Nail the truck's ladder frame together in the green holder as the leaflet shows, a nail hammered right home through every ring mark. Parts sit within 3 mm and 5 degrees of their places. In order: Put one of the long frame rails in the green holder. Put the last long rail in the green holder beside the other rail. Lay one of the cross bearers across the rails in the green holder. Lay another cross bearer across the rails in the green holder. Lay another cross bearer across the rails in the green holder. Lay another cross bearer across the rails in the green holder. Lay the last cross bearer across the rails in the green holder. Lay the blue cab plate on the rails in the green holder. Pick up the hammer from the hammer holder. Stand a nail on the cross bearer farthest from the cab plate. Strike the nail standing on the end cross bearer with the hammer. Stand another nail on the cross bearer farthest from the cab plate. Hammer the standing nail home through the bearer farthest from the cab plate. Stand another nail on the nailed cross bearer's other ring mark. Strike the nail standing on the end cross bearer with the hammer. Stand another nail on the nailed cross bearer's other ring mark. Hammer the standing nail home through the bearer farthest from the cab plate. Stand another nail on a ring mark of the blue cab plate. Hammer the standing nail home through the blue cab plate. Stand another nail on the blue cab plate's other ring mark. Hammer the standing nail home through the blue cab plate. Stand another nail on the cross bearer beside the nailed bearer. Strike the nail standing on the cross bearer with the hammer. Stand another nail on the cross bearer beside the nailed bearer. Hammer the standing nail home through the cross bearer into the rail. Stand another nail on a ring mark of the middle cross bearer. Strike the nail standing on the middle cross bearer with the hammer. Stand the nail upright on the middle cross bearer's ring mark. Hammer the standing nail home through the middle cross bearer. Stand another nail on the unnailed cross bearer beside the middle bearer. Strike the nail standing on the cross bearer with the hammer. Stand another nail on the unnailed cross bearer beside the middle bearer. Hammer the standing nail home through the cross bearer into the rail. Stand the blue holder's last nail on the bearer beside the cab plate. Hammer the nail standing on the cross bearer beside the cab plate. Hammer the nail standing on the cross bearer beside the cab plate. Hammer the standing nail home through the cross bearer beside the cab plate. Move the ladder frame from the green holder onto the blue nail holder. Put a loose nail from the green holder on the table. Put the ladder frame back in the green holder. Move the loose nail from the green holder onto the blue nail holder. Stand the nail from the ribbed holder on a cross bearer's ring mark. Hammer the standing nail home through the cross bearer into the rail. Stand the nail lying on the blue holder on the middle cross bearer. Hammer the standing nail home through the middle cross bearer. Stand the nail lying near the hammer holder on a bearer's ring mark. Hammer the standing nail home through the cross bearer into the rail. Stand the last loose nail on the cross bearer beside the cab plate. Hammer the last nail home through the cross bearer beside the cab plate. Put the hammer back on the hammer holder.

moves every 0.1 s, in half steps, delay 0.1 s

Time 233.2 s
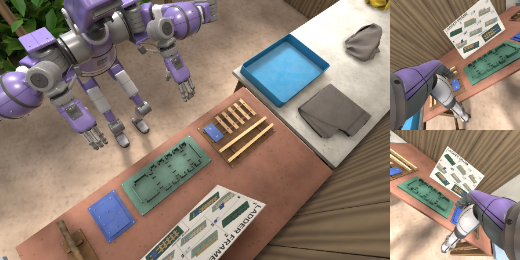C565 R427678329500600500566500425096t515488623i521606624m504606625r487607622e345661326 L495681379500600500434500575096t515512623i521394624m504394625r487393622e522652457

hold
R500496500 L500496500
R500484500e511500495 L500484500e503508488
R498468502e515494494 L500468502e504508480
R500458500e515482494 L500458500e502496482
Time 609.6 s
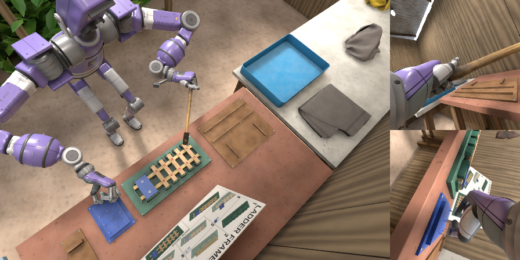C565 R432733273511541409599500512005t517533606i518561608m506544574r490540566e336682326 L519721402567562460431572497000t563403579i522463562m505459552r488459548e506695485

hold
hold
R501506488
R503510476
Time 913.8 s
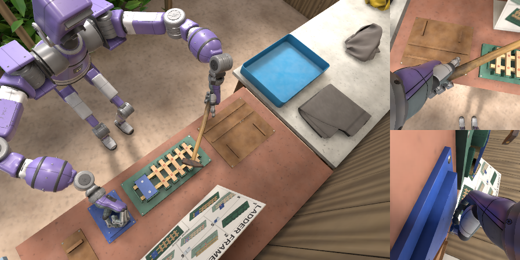C565 R445736254511541409599500512000t518540606i520552608m506544571r490540563e349683309 L521714381431571487428435527000t564403579i522461563m506459553r488460547e491670454

Rt500503498m500500497
R500500500m500500497r500500497
R502500500
R502496500m500500497r500501498
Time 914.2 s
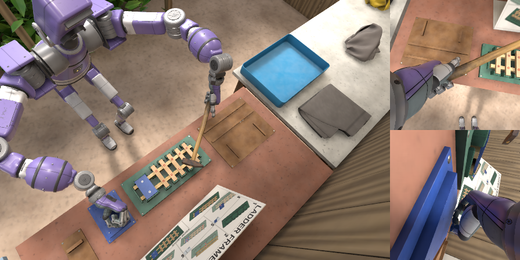C565 R445736254511541409599500512000t518540606i520551608m506544567r490540559e349683309 L521714381431571487428435527000t564403579i522461563m506459553r488460547e491670454

R502490500
R500486500
R500488500m500501499r500501499
R500488500
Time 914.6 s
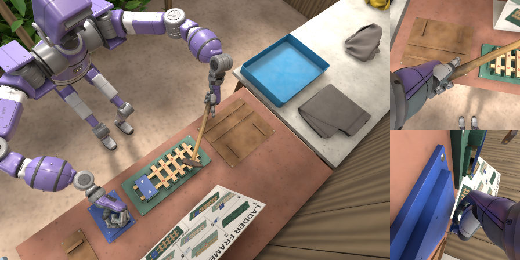C565 R445734254511541409599500512000t518540606i520551608m506544565r490541558e349682309 L521714381431571487428435527000t564403579i522461563m506459553r488460547e491670454

R500488500
hold
hold
hold
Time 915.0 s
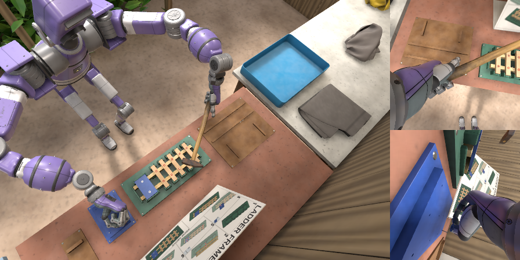C565 R445733254511541409599500512000t518540606i520551608m506545564r490542558e349682309 L521714381431571487428435527000t564403579i522461563m506459553r488460547e491670454

R502476502 L489508487
R504454504r500501500 L477516475
R517446512500496500500 L469522468
R534452524500494500500e520468500 L469522466e501502490
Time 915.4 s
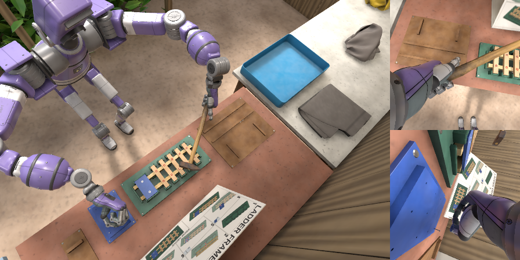C565 R446725255512541410599500513000t518540606i520551608m506545564r490543557e348678309 L517717376431571487428436526000t564403579i522461563m506459553r488460547e491671452

R560462541500490500500e538470502 L471522469
R577474551500488500500e556482502 L479514476
R584480558500488500500e562484505 L487508487
R582482557500488500500 L496504496
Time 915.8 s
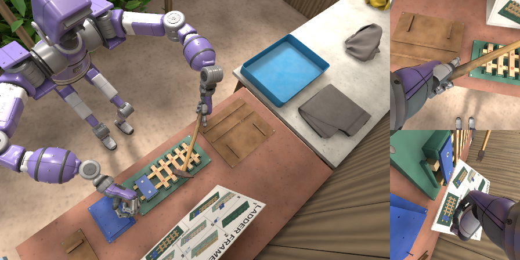C565 R462719265519541411598501521000t518540606i520551608m506545564r490543558e359673309 L512721371431571488428435526000t564403579i522461563m506459553r488460547e491671450

R580478555500486500500
R575482552500486500500
R558486541500490500500
R539492528500494500500
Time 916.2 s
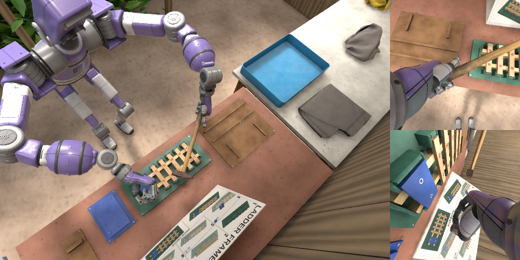C565 R478715276527541413595501530000t517540606i520551608m506545564r490543558e371671312 L512721371431571487428435527000t564403579i522461563m506459553r488460547e491671450

R519494514
hold
hold
R500500500
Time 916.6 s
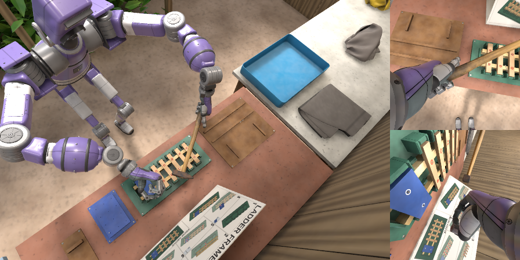C565 R480714278528541413595501531000t517540606i520551608m506545564r490543558e372671312 L512721371431571487428435527000t564403579i522461563m506459553r488460547e491671450

R502502504498498498500 L502500500
R506506523494492495500e498510498 L512506497494500501500
R509510543489484493500e492520495 L521512496
R515512562483478488500e489538493 L516510498494500501500
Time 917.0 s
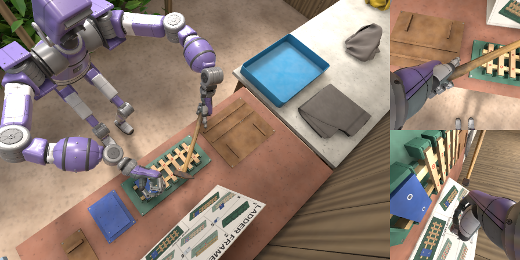C565 R482715283535536413593499537000t517540606i520551608m506545564r490543558e372673312 L514723371431571487429435527000t564403579i522461563m506459553r488460547e491672448

R518516576481474486500e494546495
R519514581481474486500e496550498
R522518577481474486500e502554500
R530530558485480488500e514552504
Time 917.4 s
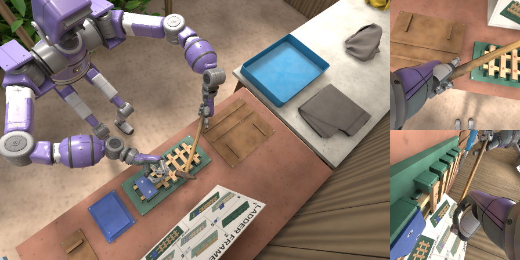C565 R486718299553521418584496554000t517540606i520551608m506545564r490543558e371683311 L515724371431571487429435527000t564403579i522461563m506459553r488460547e491673448

R538530536489486493500
R534534520
R523530509 L500496500496500502500
R512520501
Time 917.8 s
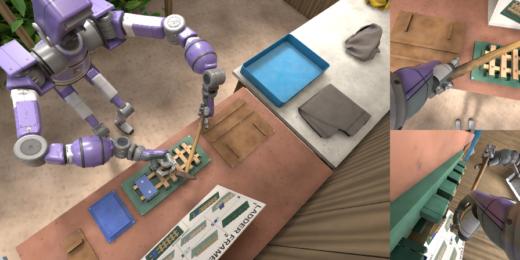C565 R493725305559515420581496559000t517540606i520551608m506545564r490543558e377691313 L515723371430571487429435527000t564403579i522461563m506459553r488460547e491673448

R504506500
hold
hold
R500504500
R500510500m500500501
